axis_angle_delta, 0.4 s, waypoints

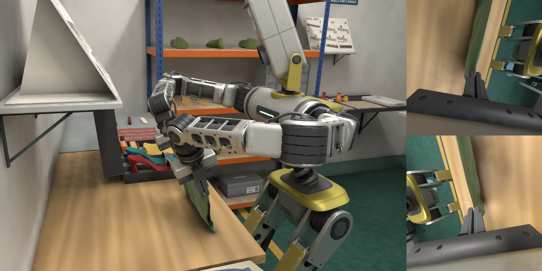R 343 -108 120, -31 23 -92, 94 -10 -34, 2. L 364 92 119, -36 -16 -92, -93 11 35, 2. Base. Camera 710 824 531, -40 -87 -30, -91 41 2

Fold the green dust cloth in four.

right position: 6.9 -0.8 -4.8; rotation: 0.11 0.99 -0.05 5.2; gripper: 0.0
left position: 6.9 -0.8 -4.9; rotation: 0.12 0.99 -0.01 5.0; gripper: 0.0
